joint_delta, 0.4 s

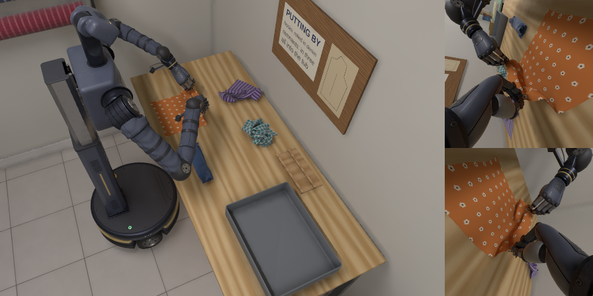R joints 28 35 -48 120 45 -62 -42, 467 -51 88, 50 0 -87, 0 100 0, 0, tips 15 44 125, 22 50 126, 5 50 126, -12 47 122, -28 49 109. L joints 49 62 -73 121 62 -37 -41, 466 151 88, 50 0 -87, 0 100 0, 0, tips 17 -46 121, 22 -60 125, 4 -60 125, -12 -55 122, -28 -57 109. Torso joints 699. Base. Camera 7 -1225 1414, 27 55 -79, 90 -43 1

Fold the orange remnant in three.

R378531484586294593514500t504536481i497479489m499487493r500500500l500500500 L338540547585168574645500t503477487i498518493m500510496r500499500l500499500 B500500500
